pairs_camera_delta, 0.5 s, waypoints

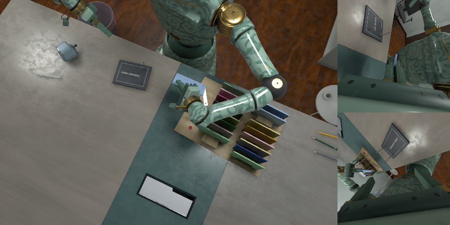R -274 -354 1147, 59 46 66, -44 -50 74, 110. L 41 -120 1125, -38 -65 66, 32 -76 -57, 4. Base. Camera 1991, -2 -26 -96

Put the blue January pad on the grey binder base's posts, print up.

R: position x=+0 y=+0 z=+0 rotation rx=+0.0 ry=+0.1 rz=+0.0 | L: position x=-182 y=-50 z=+43 rotation rx=+24.0 ry=+6.6 rz=-5.2 grip=-4 | base forward=+0 left=+0 turn_left=+0.0
